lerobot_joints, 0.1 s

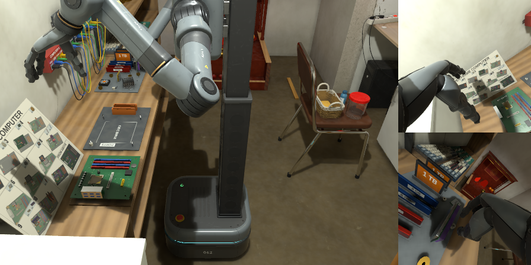R joints 1 88 -52 111 33 -72 143, 354 -543 68, -1 0 -100, -4 -100 1, 12, tips 16 26 124, 25 66 125, 6 44 75, -13 40 67. L joints -14 66 49 132 79 -96 20, 407 449 473, 0 0 -100, -100 0 0, 96, tips 17 13 122, 29 -106 123, 6 -107 125, -18 -107 121. Torso joints 762. Base. Camera 34 1249 872, 1 -80 -60, -100 0 0
{"right_j1.pos": 0.6, "right_j2.pos": 87.9, "right_j3.pos": -51.7, "right_j4.pos": 111.2, "right_j5.pos": 32.7, "right_j6.pos": -71.9, "right_j7.pos": 143.0, "right_grip.pos": 13, "right_thumb_x.pos": 16.2, "right_thumb_y.pos": 26.5, "right_thumb_z.pos": 123.5, "right_index_x.pos": 25.3, "right_index_y.pos": 66.3, "right_index_z.pos": 125.0, "right_middle_x.pos": 5.6, "right_middle_y.pos": 43.9, "right_middle_z.pos": 74.7, "right_ring_x.pos": -13.1, "right_ring_y.pos": 40.1, "right_ring_z.pos": 66.8, "left_j1.pos": -13.8, "left_j2.pos": 66.4, "left_j3.pos": 49.3, "left_j4.pos": 131.7, "left_j5.pos": 79.3, "left_j6.pos": -96.3, "left_j7.pos": 20.1, "left_grip.pos": 100, "left_thumb_x.pos": 16.9, "left_thumb_y.pos": 12.7, "left_thumb_z.pos": 121.9, "left_index_x.pos": 29.1, "left_index_y.pos": -106.0, "left_index_z.pos": 123.5, "left_middle_x.pos": 5.6, "left_middle_y.pos": -107.0, "left_middle_z.pos": 124.6, "left_ring_x.pos": -18.0, "left_ring_y.pos": -107.0, "left_ring_z.pos": 121.0, "t1.pos": 762.2, "forward.pos": 0.0, "left.pos": 0.0, "turn_left.pos": 0.0}

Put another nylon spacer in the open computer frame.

{"right_j1.pos": 0.8, "right_j2.pos": 85.7, "right_j3.pos": -52.3, "right_j4.pos": 109.1, "right_j5.pos": 31.7, "right_j6.pos": -71.3, "right_j7.pos": 142.6, "right_grip.pos": 13, "right_thumb_x.pos": 16.3, "right_thumb_y.pos": 26.8, "right_thumb_z.pos": 123.5, "right_index_x.pos": 25.0, "right_index_y.pos": 65.9, "right_index_z.pos": 125.0, "right_middle_x.pos": 5.6, "right_middle_y.pos": 43.9, "right_middle_z.pos": 74.2, "right_ring_x.pos": -13.2, "right_ring_y.pos": 40.2, "right_ring_z.pos": 66.2, "left_j1.pos": -13.8, "left_j2.pos": 66.4, "left_j3.pos": 49.3, "left_j4.pos": 131.8, "left_j5.pos": 79.3, "left_j6.pos": -96.3, "left_j7.pos": 20.1, "left_grip.pos": 100, "left_thumb_x.pos": 16.9, "left_thumb_y.pos": 12.7, "left_thumb_z.pos": 121.9, "left_index_x.pos": 29.1, "left_index_y.pos": -106.1, "left_index_z.pos": 123.5, "left_middle_x.pos": 5.6, "left_middle_y.pos": -107.0, "left_middle_z.pos": 124.6, "left_ring_x.pos": -18.0, "left_ring_y.pos": -107.0, "left_ring_z.pos": 121.0, "t1.pos": 762.1, "forward.pos": 0.0, "left.pos": 0.0, "turn_left.pos": 0.0}
